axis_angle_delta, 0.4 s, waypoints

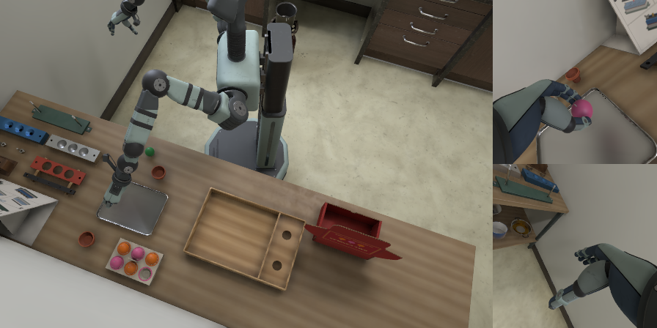R 538 -223 199, 0 0 -100, 100 1 0, 81, tips 13 -10 103, 18 89 104, 3 90 105, -11 90 102. L 524 483 92, 27 -11 -96, -39 -92 0, 33, tips 12 -16 105, 20 -61 106, 5 -62 106, -9 -34 51. Base. Camera 46 899 1354, -2 -40 -92, -100 1 2

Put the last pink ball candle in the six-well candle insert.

right position: 0.0 0.1 0.0
left position: -3.9 8.1 1.2; rotation: -0.02 0.02 1.00 13.0; gripper: 1.8; thumb: 0.1 -1.3 -0.2; index: -0.1 0.6 -0.1; middle: 0.0 0.6 -0.2; ring: 0.0 0.0 -0.2
base: 0.0 0.0 0.0
